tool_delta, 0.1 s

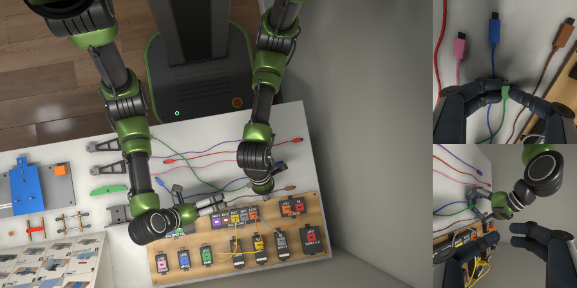R 26 1246 -60, 91 25 31, 22 -97 13, 14, tips 0 -16 129, 12 15 131, -12 15 130. L 131 1401 -5, 0 100 0, 40 0 -92, 8, tips 0 14 129, 12 -12 131, -12 -11 130. Base. Camera 1401, 0 100 8, 100 0 0

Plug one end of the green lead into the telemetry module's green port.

R500500500500500500501t500500500i500500500m500500500 L500500482500499500492t500495498i500504499m500503499 B500500500
